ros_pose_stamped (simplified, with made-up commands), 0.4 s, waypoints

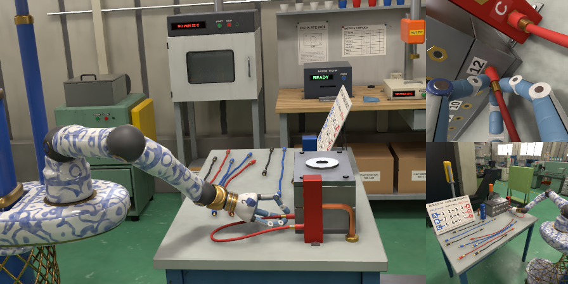R 706 -57 875, 94 -3 -33, -33 1 -94, 6, tips 0 -19 143, 7 6 143, -6 2 143. Base. Camera 604 -1600 1525, -6 96 -26, 100 4 -6
pose: {position: {x: 0.7056, y: -0.0566, z: 0.8755}, orientation: {x: -0.569, y: 0.584, z: -0.417, w: 0.401}}
gripper: {position: 0.0065}
thumb: {thumb_x: 0.0000, thumb_y: -0.0185, thumb_z: 0.1428}
index: {index_x: 0.0070, index_y: 0.0058, index_z: 0.1432}
middle: {middle_x: -0.0058, middle_y: 0.0018, middle_z: 0.1428}
base: {forward: 0.0000, left: 0.0000, turn_left: 0.000}

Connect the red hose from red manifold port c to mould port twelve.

pose: {position: {x: 0.7059, y: -0.0574, z: 0.8749}, orientation: {x: -0.569, y: 0.584, z: -0.418, w: 0.402}}
gripper: {position: 0.0011}
thumb: {thumb_x: 0.0000, thumb_y: -0.0190, thumb_z: 0.1434}
index: {index_x: 0.0066, index_y: 0.0069, index_z: 0.1434}
middle: {middle_x: -0.0059, middle_y: 0.0018, middle_z: 0.1430}
base: {forward: 0.0001, left: -0.0005, turn_left: 0.000}
